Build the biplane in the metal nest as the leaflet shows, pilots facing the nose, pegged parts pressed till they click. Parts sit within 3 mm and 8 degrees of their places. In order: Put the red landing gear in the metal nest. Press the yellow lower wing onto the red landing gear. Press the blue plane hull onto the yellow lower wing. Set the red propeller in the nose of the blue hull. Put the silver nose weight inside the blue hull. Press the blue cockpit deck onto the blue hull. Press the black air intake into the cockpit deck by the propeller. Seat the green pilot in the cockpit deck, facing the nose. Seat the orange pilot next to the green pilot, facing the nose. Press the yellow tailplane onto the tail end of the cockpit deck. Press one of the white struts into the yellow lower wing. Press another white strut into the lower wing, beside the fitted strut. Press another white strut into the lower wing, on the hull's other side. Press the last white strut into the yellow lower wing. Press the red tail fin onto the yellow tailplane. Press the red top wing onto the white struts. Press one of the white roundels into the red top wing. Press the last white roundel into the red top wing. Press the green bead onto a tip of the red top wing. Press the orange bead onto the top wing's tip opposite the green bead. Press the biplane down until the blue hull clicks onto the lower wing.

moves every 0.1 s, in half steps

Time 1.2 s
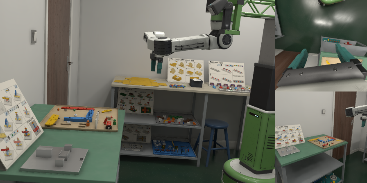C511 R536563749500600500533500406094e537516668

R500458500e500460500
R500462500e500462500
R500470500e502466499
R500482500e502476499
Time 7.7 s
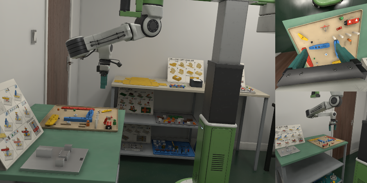C511 R457585683500600500503501400094e431523606

R533562399499498498500e555514399
R532562401499496498500e560506399
R532562401e564498401
R533562399500498500500e567488405
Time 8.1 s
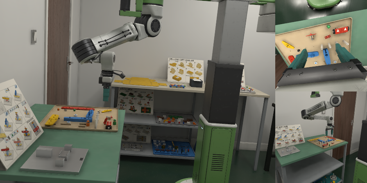C511 R463599661500600500505500400094e444524584

R532564401
R531564403500498500500
R528560413
R523556429
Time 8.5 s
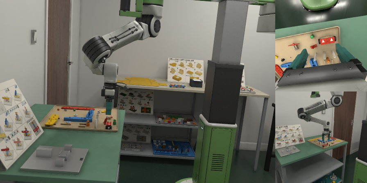C511 R470612642500600501506501400094e459521567

R513544453497498500500
R507530475e513502491
R504514492e502502499
R500504497500500500500e498498501
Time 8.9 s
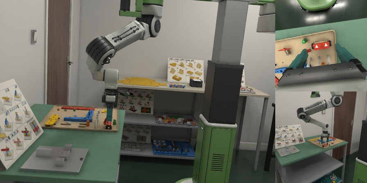C511 R471618637500600500507500400094e463521564

hold
hold
hold
R500512500
